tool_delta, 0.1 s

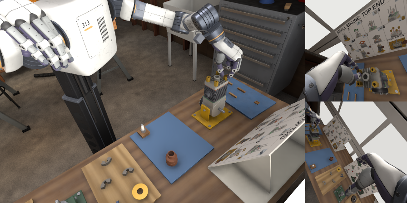R -239 174 362, 0 100 0, 91 0 -41, 96, tips 15 -12 123, 21 106 124, 4 106 125, -13 107 122, -28 104 102. L 234 450 624, 0 100 0, -86 0 52, 3, tips 15 -33 124, 16 -58 126, 6 -43 74, -10 -40 65, -21 -39 59. Base. Camera 668, -7 67 74, 99 10 0

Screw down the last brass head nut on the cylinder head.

R500500500 L501501501500500525497t501487496i502514494m501500497r500500497l501500498 B500500500
